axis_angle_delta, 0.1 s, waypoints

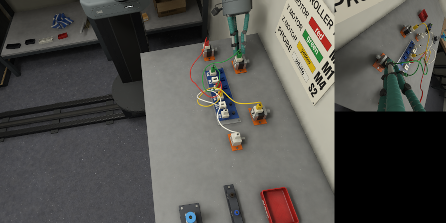R 440 513 78, 63 0 -78, 78 0 63, 19. Camera 1068 222 774, -51 -3 -86, 13 99 -11

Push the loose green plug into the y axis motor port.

position: 0.0 0.0 0.0; rotation: -0.28 0.89 -0.35 1.6; gripper: 2.9
